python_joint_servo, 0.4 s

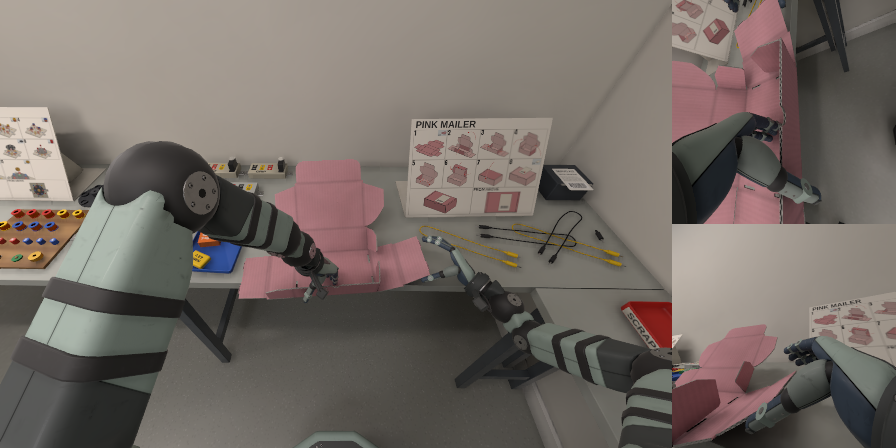R joints 59 58 66 78 -54 -21 -44, 541 -230 872, 30 90 -31, 84 -10 53, 81, tips 13 -14 102, 18 90 104, 3 90 105, -11 90 102. L joints 122 -9 18 98 2 -6 -30, 479 37 828, -19 21 -96, -69 67 29, 81, tips 13 11 103, 18 -89 104, 2 -93 103, -11 -90 102. Torso joints 713. Base. Head 0 47. Camera 127 -2 1446, 68 0 -73, 0 -100 0
right.servo_j([1.023, 1.011, 1.160, 1.365, -0.939, -0.367, -0.763])
right.gripper.move(0.081)
right.move_thumb(0.013, -0.014, 0.102)
right.move_index(0.018, 0.090, 0.104)
right.move_middle(0.003, 0.090, 0.105)
right.move_ring(-0.011, 0.090, 0.102)
left.servo_j([2.133, -0.150, 0.313, 1.717, 0.029, -0.101, -0.523])
left.gripper.move(0.081)
left.move_thumb(0.013, 0.011, 0.103)
left.move_index(0.018, -0.089, 0.104)
left.move_middle(0.002, -0.093, 0.103)
left.move_ring(-0.011, -0.090, 0.102)
torso.move(0.713)
base.move(0.000, 0.000, 0.000)
head.move(-0.001, 0.821)

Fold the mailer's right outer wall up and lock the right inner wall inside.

right.servo_j([1.198, 1.036, 1.131, 1.444, -0.639, -0.311, -0.568])
right.move_thumb(0.012, -0.008, 0.104)
right.move_index(0.019, 0.090, 0.103)
right.move_ring(-0.010, 0.090, 0.102)
left.servo_j([2.085, -0.155, 0.279, 1.652, -0.007, -0.193, -0.618])
left.move_thumb(0.012, 0.010, 0.103)
left.move_index(0.018, -0.089, 0.105)
left.move_middle(0.003, -0.104, 0.103)
torso.move(0.712)
